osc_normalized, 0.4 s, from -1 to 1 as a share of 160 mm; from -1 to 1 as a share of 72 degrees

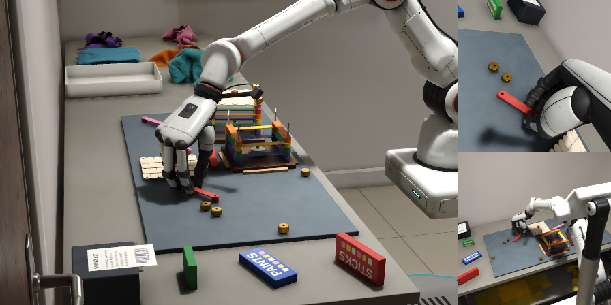R 752 146 35, -2 -1 -100, 81 59 -2, 12, tips 21 50 177, 34 83 178, 9 83 178, -14 57 87, -30 57 78. Base. Camera 981 1706 711, -18 -92 -36, -98 20 0

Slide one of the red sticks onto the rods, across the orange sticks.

[-0.002, 0.000, 0.035, 0.000, 0.000, 0.000, 1.00, 0.000, -0.006, -0.001, 0.000, 0.000, 0.000, 0.002, -0.005, -0.007, -0.005, 0.007, -0.027, -0.005, 0.008, -0.023, 0.000, 0.000, 0.000]
